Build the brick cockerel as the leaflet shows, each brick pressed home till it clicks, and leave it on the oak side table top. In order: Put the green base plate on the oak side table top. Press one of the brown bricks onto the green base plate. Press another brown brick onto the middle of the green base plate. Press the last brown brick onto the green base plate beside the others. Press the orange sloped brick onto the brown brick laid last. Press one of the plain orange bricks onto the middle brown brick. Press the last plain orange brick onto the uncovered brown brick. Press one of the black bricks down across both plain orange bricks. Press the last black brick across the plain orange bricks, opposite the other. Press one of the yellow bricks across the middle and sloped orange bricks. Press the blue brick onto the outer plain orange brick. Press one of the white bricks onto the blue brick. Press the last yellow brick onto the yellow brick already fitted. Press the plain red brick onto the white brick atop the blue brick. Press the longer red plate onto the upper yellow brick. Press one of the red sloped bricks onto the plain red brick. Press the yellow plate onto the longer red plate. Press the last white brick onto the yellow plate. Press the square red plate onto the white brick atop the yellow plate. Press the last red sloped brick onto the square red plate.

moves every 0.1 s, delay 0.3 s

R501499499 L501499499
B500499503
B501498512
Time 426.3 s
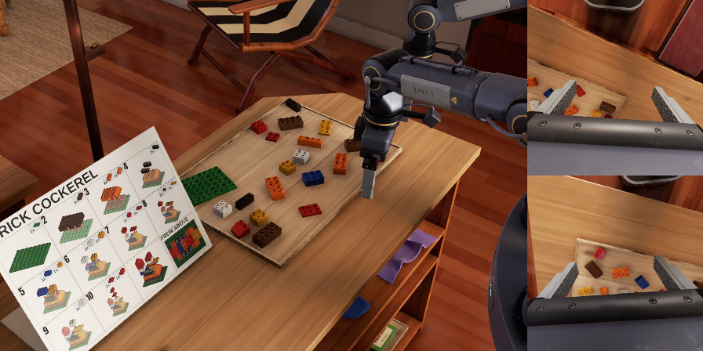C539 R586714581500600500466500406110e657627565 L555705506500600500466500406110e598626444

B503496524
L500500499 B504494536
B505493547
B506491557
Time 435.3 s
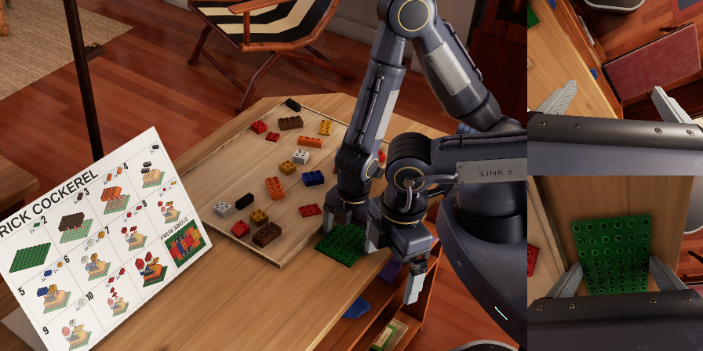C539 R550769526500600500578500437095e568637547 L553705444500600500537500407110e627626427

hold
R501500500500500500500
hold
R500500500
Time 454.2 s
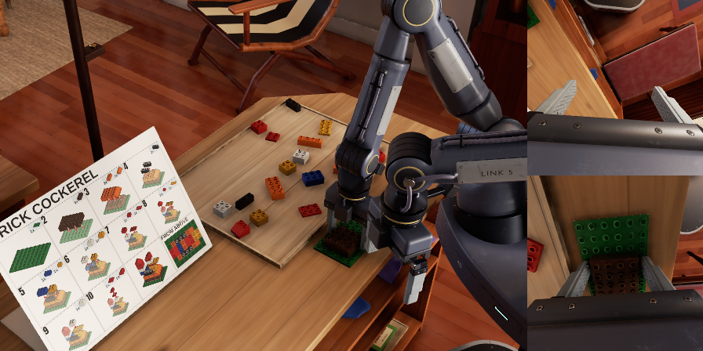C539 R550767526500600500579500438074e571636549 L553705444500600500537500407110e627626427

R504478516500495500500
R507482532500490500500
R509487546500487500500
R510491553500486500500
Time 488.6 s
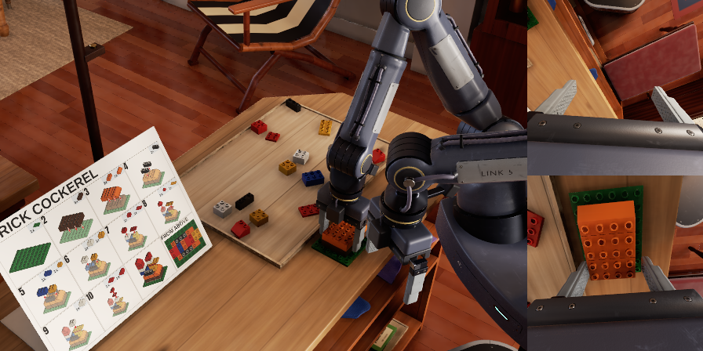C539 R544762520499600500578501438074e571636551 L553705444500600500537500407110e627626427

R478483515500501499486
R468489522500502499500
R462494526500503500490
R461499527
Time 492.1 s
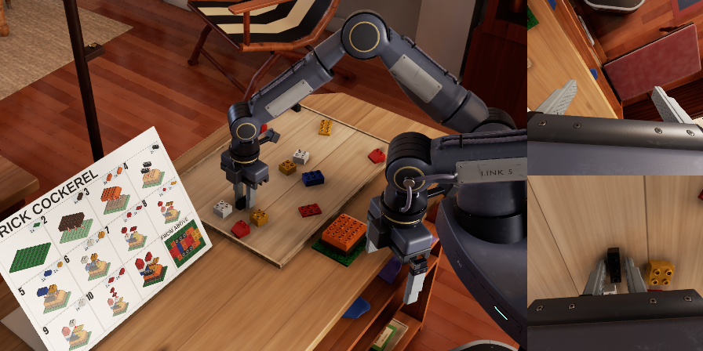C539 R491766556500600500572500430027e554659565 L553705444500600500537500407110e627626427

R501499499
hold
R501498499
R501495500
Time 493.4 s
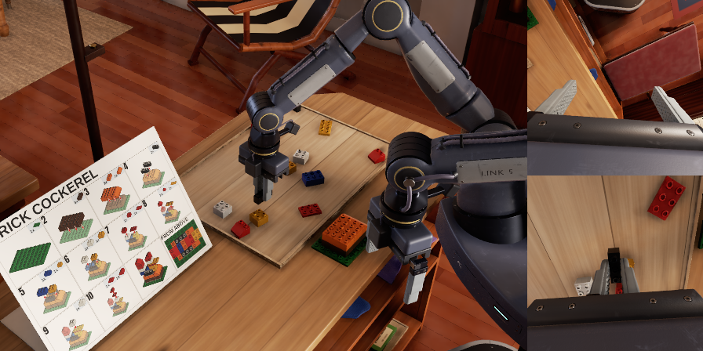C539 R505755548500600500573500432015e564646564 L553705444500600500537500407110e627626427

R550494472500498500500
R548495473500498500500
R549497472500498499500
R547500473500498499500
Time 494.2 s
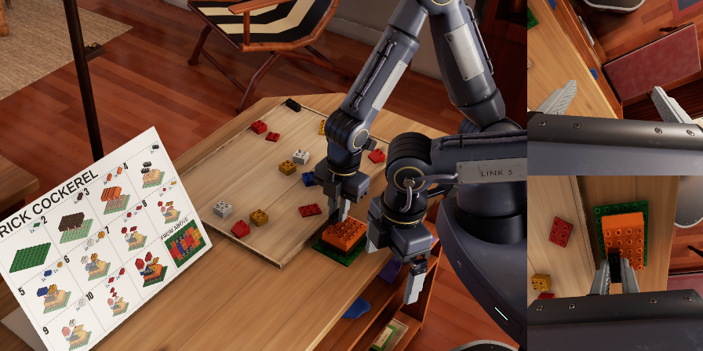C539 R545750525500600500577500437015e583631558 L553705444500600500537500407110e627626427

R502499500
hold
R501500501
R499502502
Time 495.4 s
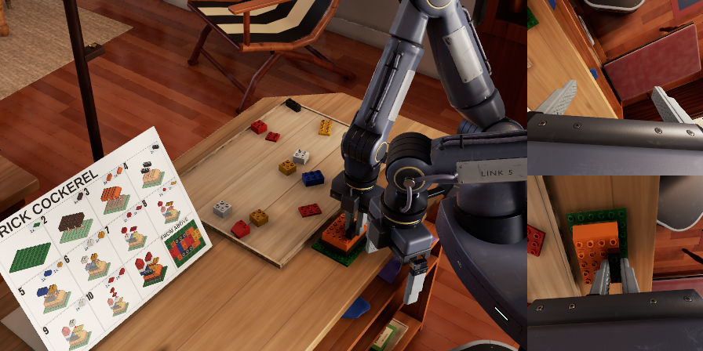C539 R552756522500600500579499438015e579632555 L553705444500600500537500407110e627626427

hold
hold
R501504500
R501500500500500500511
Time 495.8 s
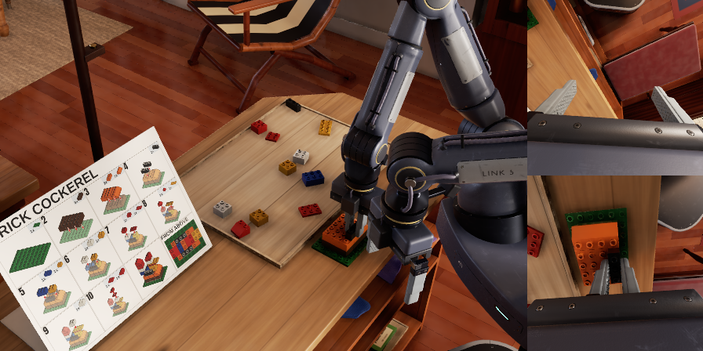C539 R552757522500600500578500438015e578632555 L553705444500600500537500407110e626626427

R501499500
hold
hold
hold
hold
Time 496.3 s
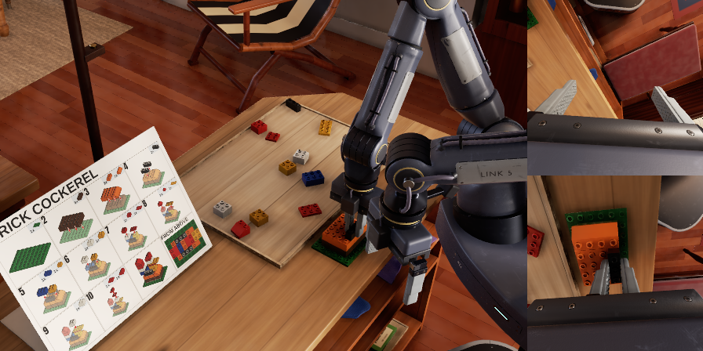C539 R552757522500600500578500438015e579632555 L553706444500600500537500407110e626626427

R501497500
R501489500
R501481503
R498481517500501500500
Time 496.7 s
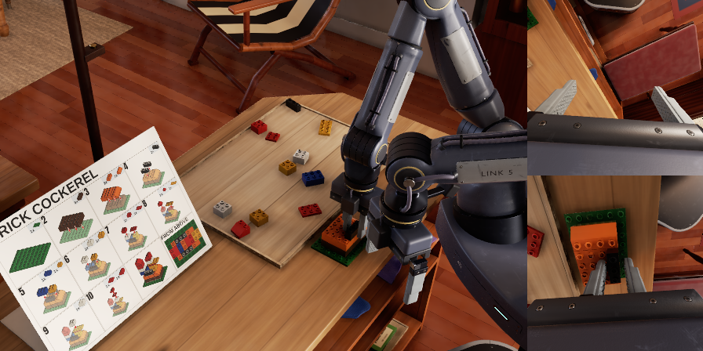C539 R552757522500600500578500438026e579632555 L553705444500600500537500407110e627626427

R494485532500502500505
R492492544
R491497549500502500508
R490499553500503500500
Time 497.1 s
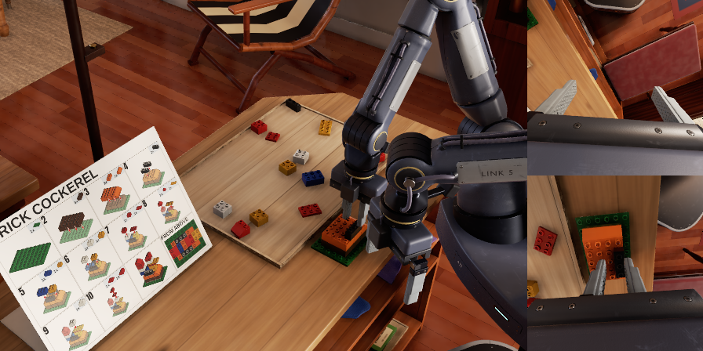C539 R551750526500600500578500437026e585630558 L553705444500600500537500407110e627626427

R490499554
R491500552501502500500
R491501552501502500505
R491501553501502500500
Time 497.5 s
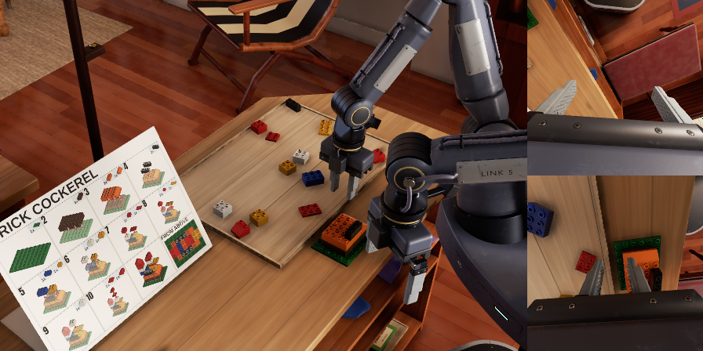C539 R547749548500600499576499435034e592629563 L553705444500600500537500407110e627626427

R490501553500502500503
R490502552500503500500
R490502552501503501503
R491502553501502501500
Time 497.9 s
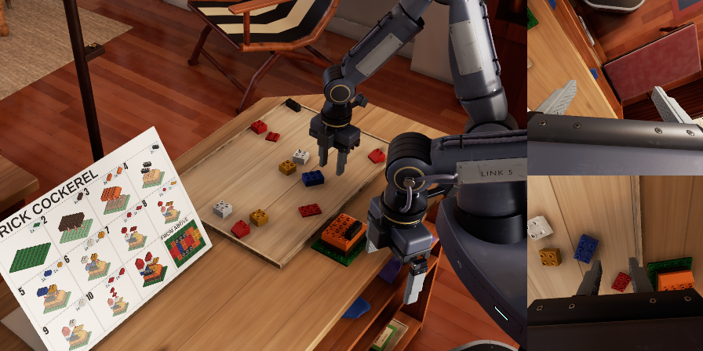C539 R543749570501600500574499433042e593630566 L553705444500600500537500407110e627626427

R491502551501502500503
R491502551500502500500
R491503552500502501503e490518521
R491503553501503501500e490520522
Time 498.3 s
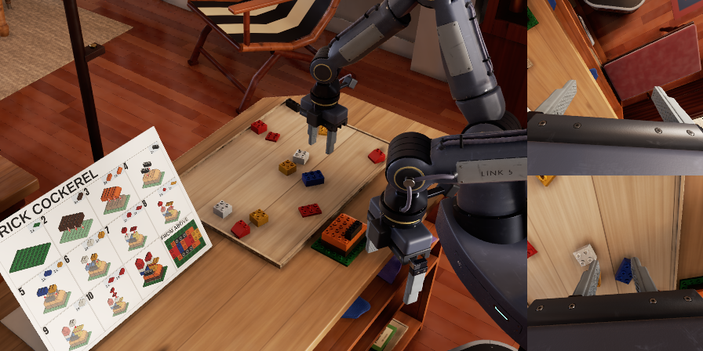C539 R538751593500600499571499430048e588634572 L553705444500600500537500407110e627626427

R491503551501503500503
R490503550501502500500
R490503552500502500500
R491504551500502501500
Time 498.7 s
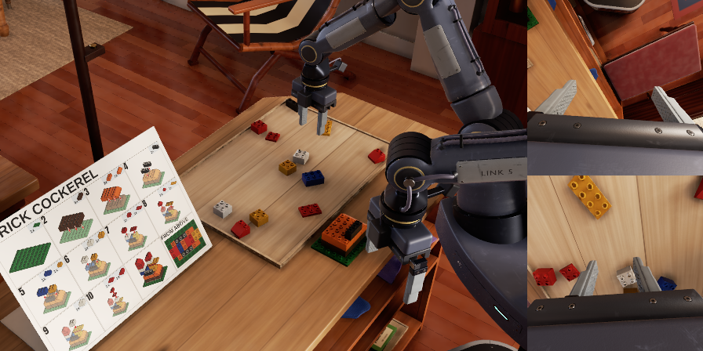C539 R534752615500600499569499427054e584642580 L553705444500600500537500407110e627626427

R491505551501503501505
R491506551
R490507550501502500500
R492510542
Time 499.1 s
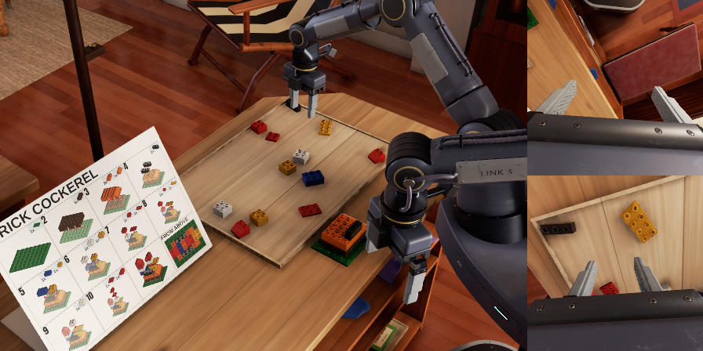C539 R530754637500600499566499425059e578653590 L553705444500600500537500407110e627626426

R495511531501502501500
R498506517
hold
hold
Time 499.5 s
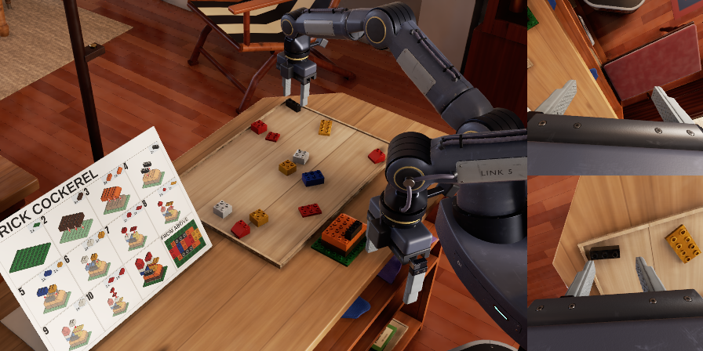C539 R526758656501600499564499423059e573672599 L553705444500600500537500407110e627626426

R501499499500500500500
hold
hold
R501505499
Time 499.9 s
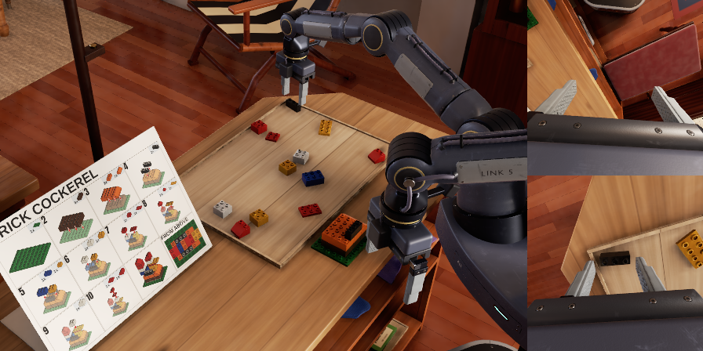C539 R525759659500600500564500423059e573678601 L553705444500600500537500407110e627626426

R501511499
R501515499
R501513499
R501508499
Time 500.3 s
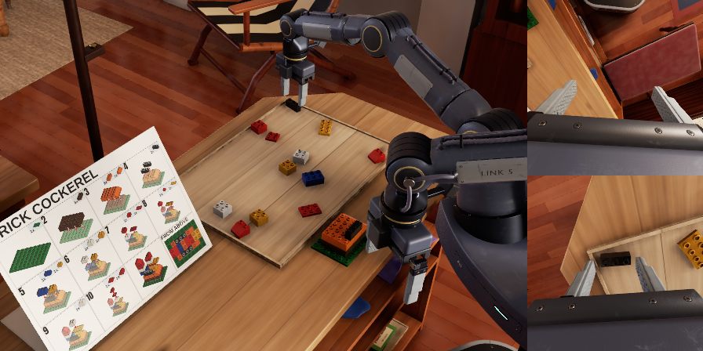C539 R525761659500600500564500423059e573678601 L553705444500600500537500407110e627626426

hold
hold
R501498500500500500460
R501498500500500500460
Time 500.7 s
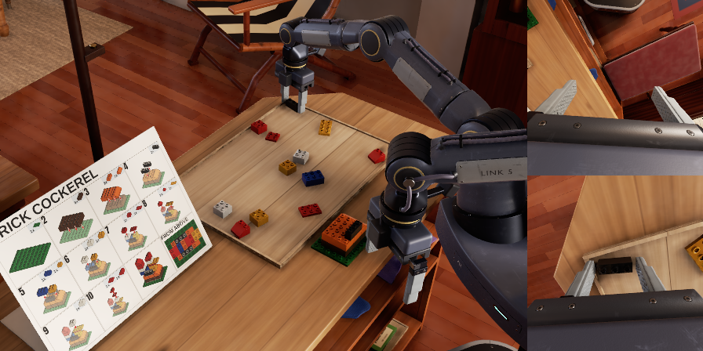C539 R525766659500600500564500423059e572681602 L553705444500600500537500407110e627626426

R501499499500500500460
R501499499500500500460
R501498499500500500490
R501495499500500500490
R502491497500501501490
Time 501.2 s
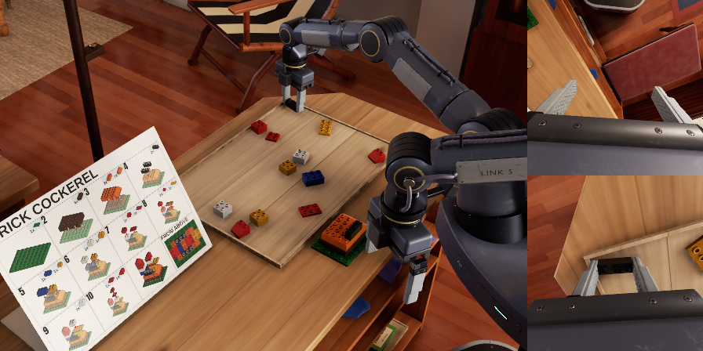C539 R525766659500600500564500423047e572682602 L553705444500600500537500407110e627626426

R504485483500505501500
R506482467500510500500
R507483454500514500500
R508486446500516500500
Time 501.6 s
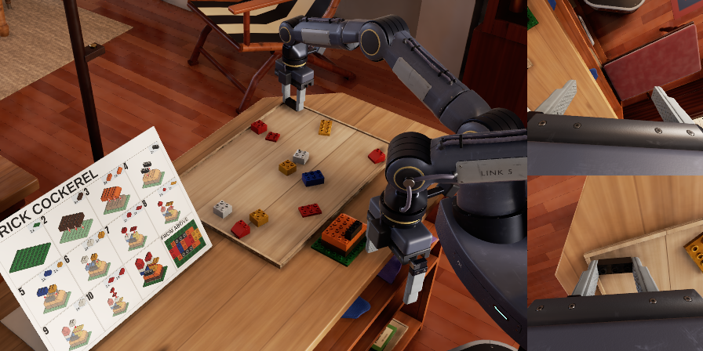C539 R525765659500600500563500423047e572680601 L553705444500600500537500407110e627626426

R509488444500516500500
R509490443499516499500
R510491444499517499500
R509491443499517500500
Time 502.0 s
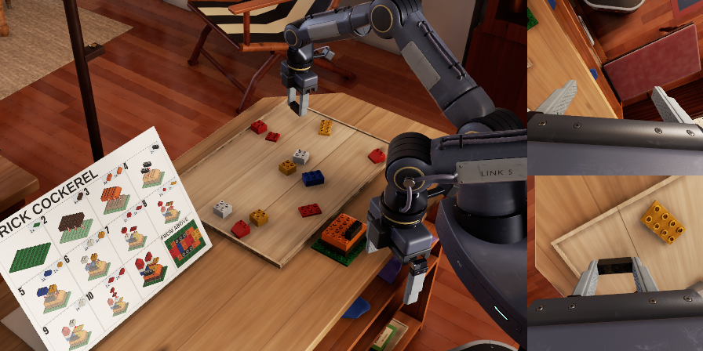C539 R527758641499600500548501412047e575660592 L553705444501600500537500407110e627626426

R509491444500517500500
R509492445500516499500
R509493445499516500500
R509493443499517500500
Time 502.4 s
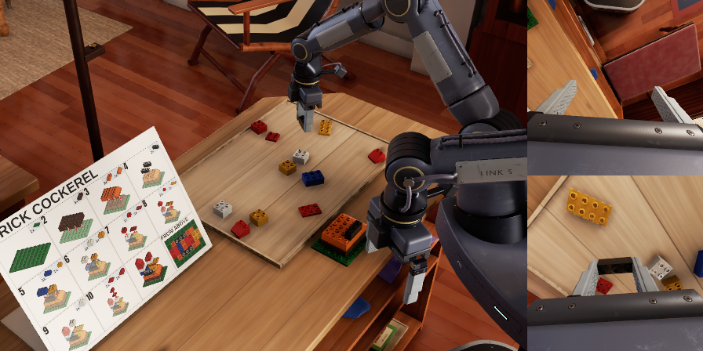C539 R530754617499600500525500403047e578645580 L553705444501600500537500407110e627626426

R509493445500517500500
R509493443500517500500
R509494445499517500500
R509494445499517500500
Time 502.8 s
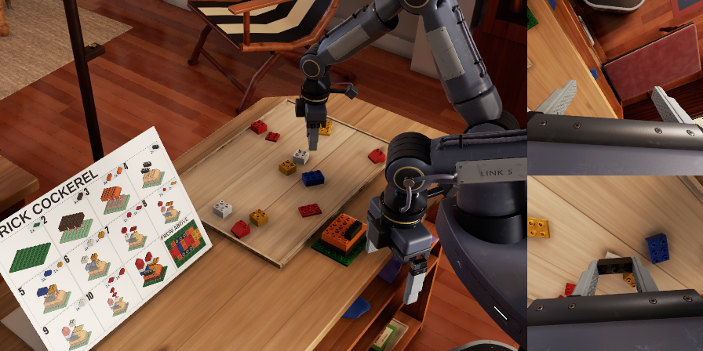C539 R534752594500600500501500400047e583636570 L553705444500600500537500407110e627626427

R508494445499516500500
R509494445500516499500
R509495445500517499500
R509496444499517500500
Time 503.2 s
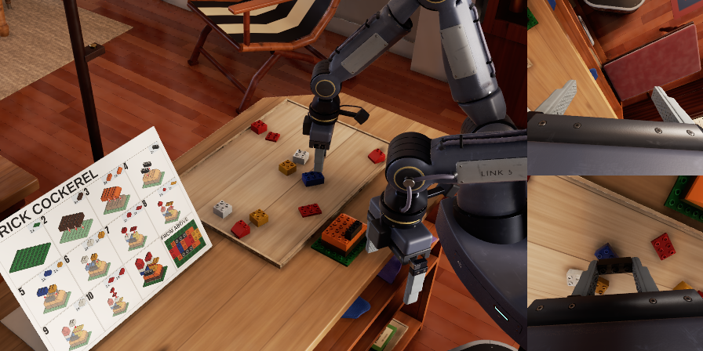C539 R537749570499600500475500403047e587630563 L553705444500600500537500407110e627626427

R509499444499517501500
R509502446500516500500
R506510461500512500500
R504517478499507500500
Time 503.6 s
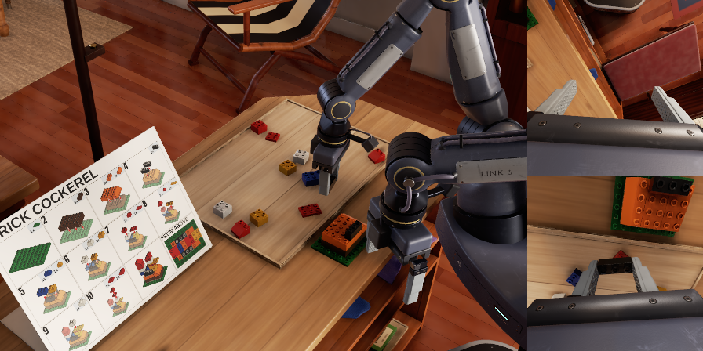C539 R540747547500600500453500412047e589628557 L553705444500600500537500407110e627626427

R503514491
hold
hold
hold
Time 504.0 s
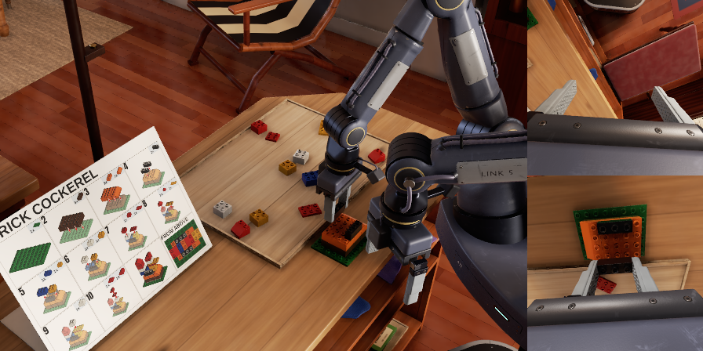C539 R542752530500600500438500421047e583629550 L553705444500600500537500407110e627626427

hold
hold
R500500501
hold
hold
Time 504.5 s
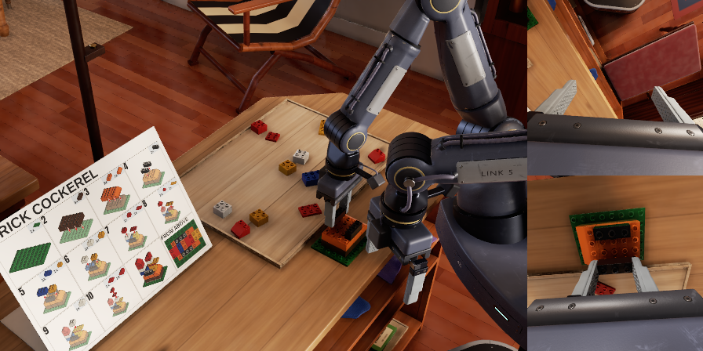C539 R543753529500600500438500422047e582629549 L553705444500600500537500407110e627626427

hold
R501502500
R500504500500499500500
R500505500
R500505500
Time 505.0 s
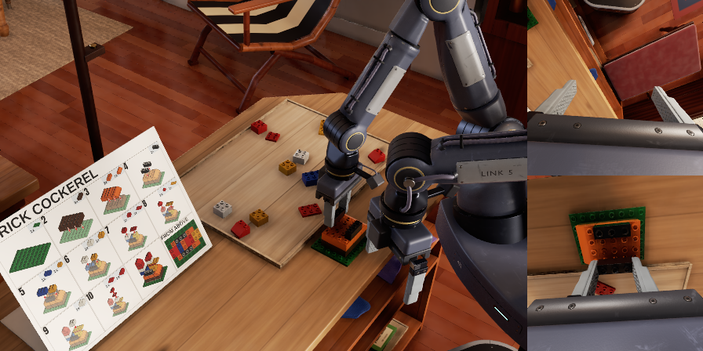C539 R542753529500600500438500421047e581629549 L553705444500600500537500407110e627626427

R501506500
R501507500
R501508500
R501509500
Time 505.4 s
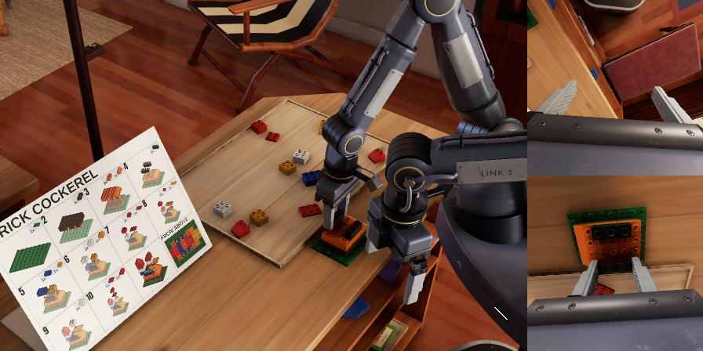C539 R542755529500600500439500421047e579630548 L553705444500600500537500407110e627626427

R501509500
hold
hold
hold
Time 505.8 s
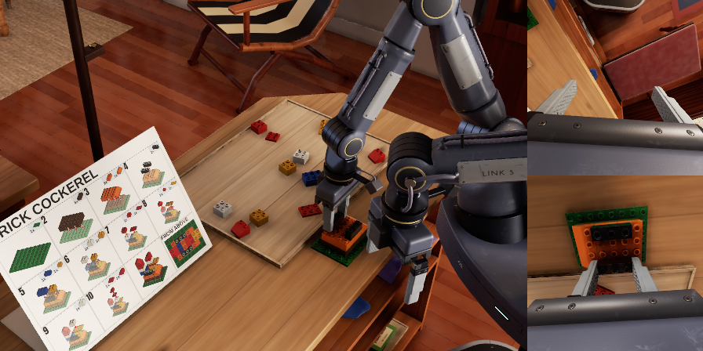C539 R542757529500600500439500421047e578631548 L553705444500600500537500407110e627626427

R502504500
R502500500500500500511
R502499500
hold
hold
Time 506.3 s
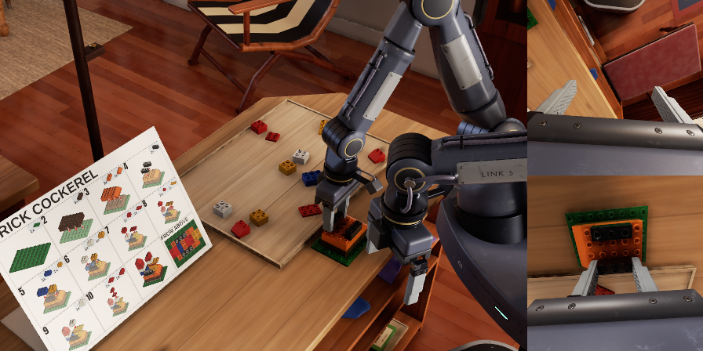C539 R542757529500600500439500421047e578631547 L553706444500600500537500407110e626626427

R501497500
R500489500
R499481502
R496480513500502500500
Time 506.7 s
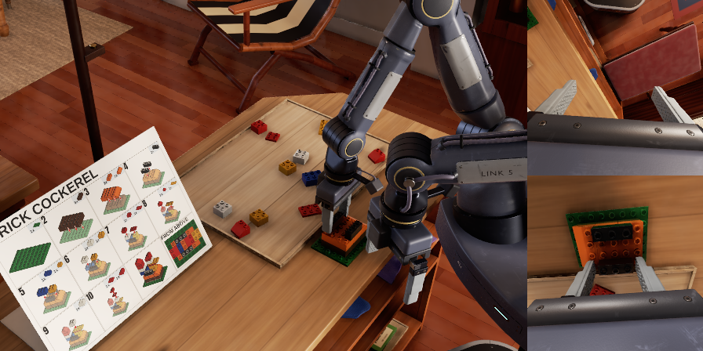C539 R542757529500600500439500421058e578631548 L553705444500600500537500407110e627626427

R491485526500503500495
R486492537500504500500
R483498542500504500492
R482502545500504500500
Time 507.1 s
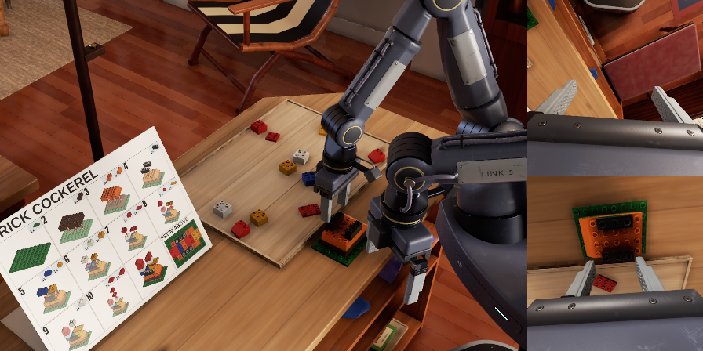C539 R541750533500600500437500422058e583629551 L553705444500600500537500407110e627626427

R482504546501504500500
R483505545501504501500e488510513
R483505545500505501495
R483506545500505500500
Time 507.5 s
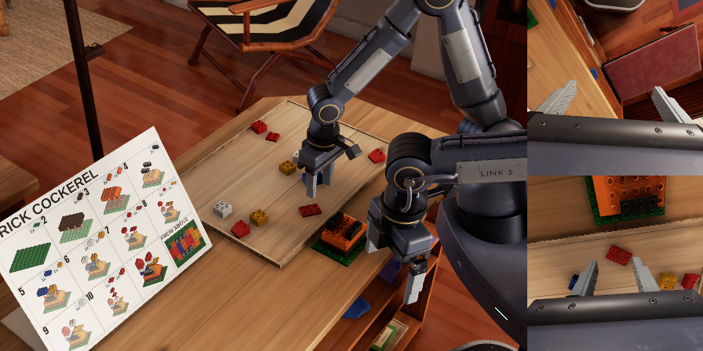C539 R533750551500600499433500426050e583630556 L553705444500600500537500407110e627626427

R482507544501504500500
R482509544501504500500
R484511543500504501500
R488514534500504501500
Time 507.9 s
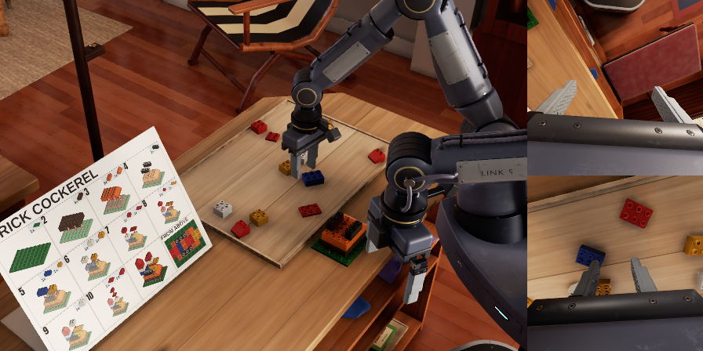C539 R526752570501600499428500430045e578635561 L553705444500600500537500407110e627626427

R491514524501503501497
R496509511
hold
hold
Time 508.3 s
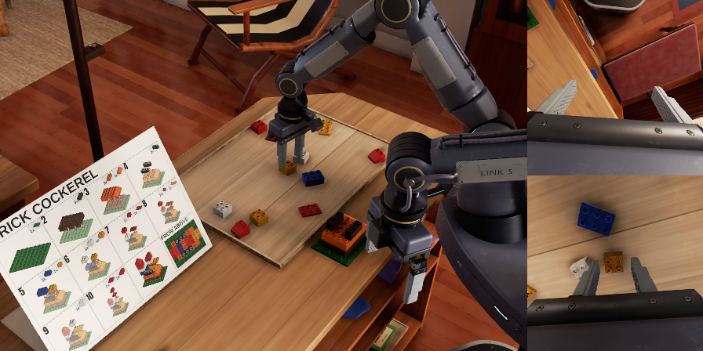C539 R519758587500600499424500435045e571642567 L553705444500600500537500407110e627626427

R501498499500500500500
hold
hold
hold
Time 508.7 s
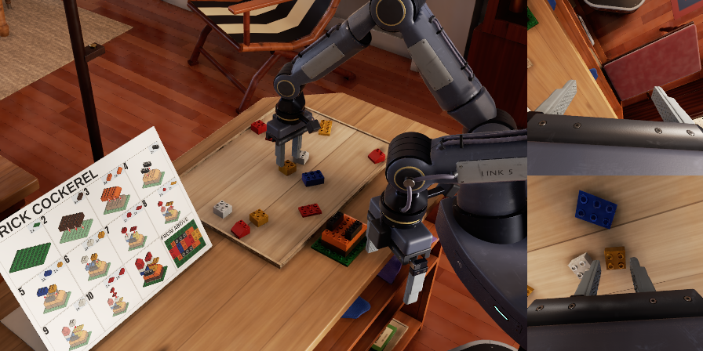C539 R518760588500600500424500435042e569644568 L553705444500600500537500407110e627626426

hold
hold
R501499499
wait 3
R501505499
R501511500
R501514500
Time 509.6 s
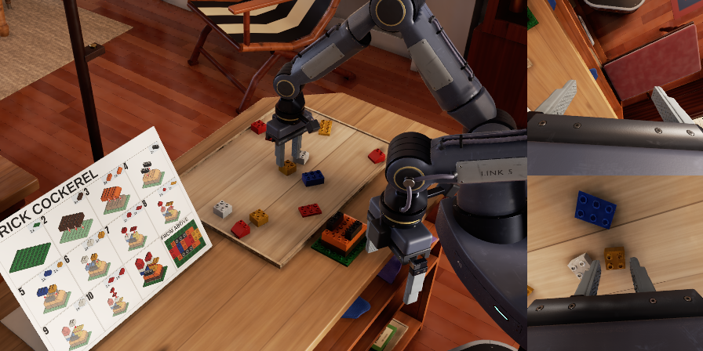C539 R518760588500600500424500435042e569644568 L553705444500600500537500407110e627626427

R501513500
R501507499
hold
hold
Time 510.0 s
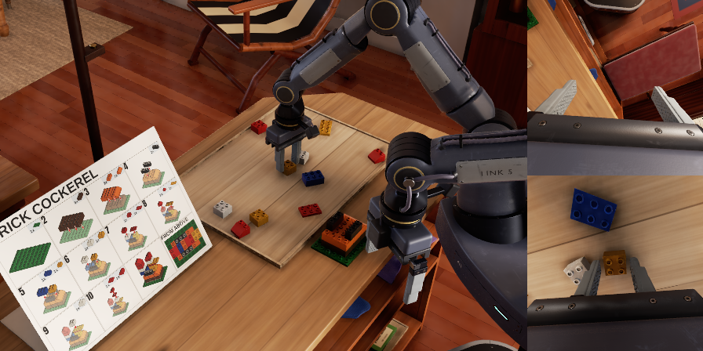C539 R518764588500600500424500435042e567646568 L553705444500600500537500407110e627626427

R501499500500500500460
R501499500500500500460
R501499500500500500460
hold
R501499499500500500465
hold
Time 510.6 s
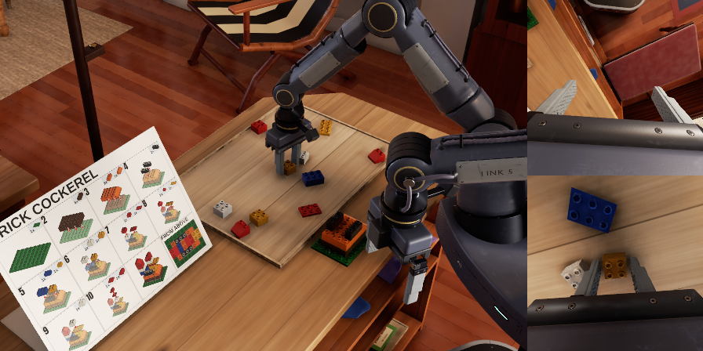C539 R518766588500600500424500435042e566648569 L553705444500600500537500407110e627626427

R501498499
R501495500
R502490498
R507481490500499501500
R513474480500497500500
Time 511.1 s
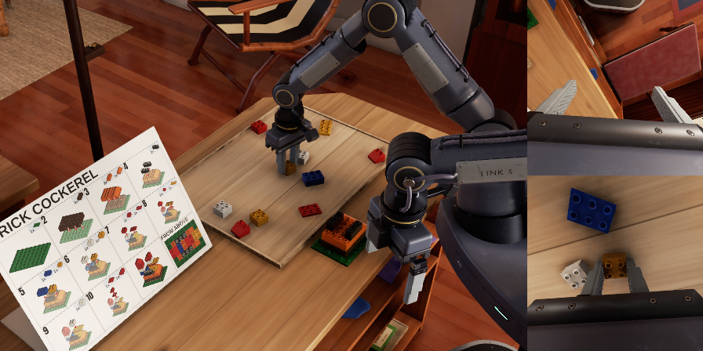C539 R518766588500600500424500435031e566648568 L553705444500600500537500407110e627626427

R519473469500496500500
R523477461500496500500
R525483457500496500500
R526487455500496499500
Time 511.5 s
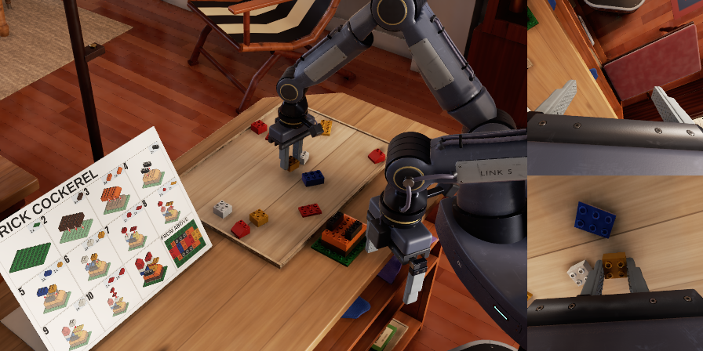C539 R521759584500600500425500433031e571642566 L553705444500600500537500407110e627626427

R526489455500496499500
R527490454499496500500
R527491453499495500500
R527492453500495500500
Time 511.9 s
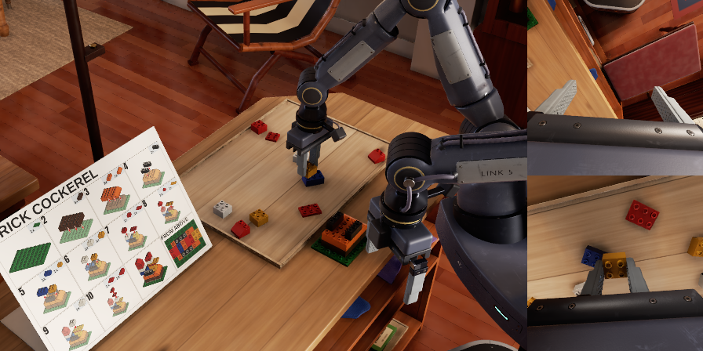C539 R530751567500600500430500429031e581633560 L553705444500600500537500407110e627626427

R526494454500496500500
R527497455500496500500
R523503463499496499500
R516507473
